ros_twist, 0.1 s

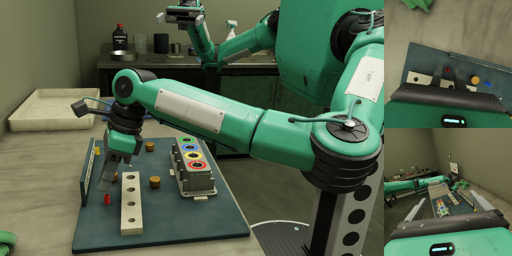R 497 -92 362, 32 94 -13, 95 -32 1, 110. L 696 326 67, 34 5 -94, 11 -99 -1, 28. Camera 624 942 424, -16 -92 -36, -99 16 3

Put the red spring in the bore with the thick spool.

right_twist: {linear: {x: 0.000, y: 0.000, z: 0.000}, angular: {x: 0.00, y: 0.00, z: 0.00}}
right_gripper: {position: 0.110}
left_twist: {linear: {x: 0.000, y: 0.000, z: 0.000}, angular: {x: 0.00, y: 0.00, z: 0.00}}
left_gripper: {position: 0.028}
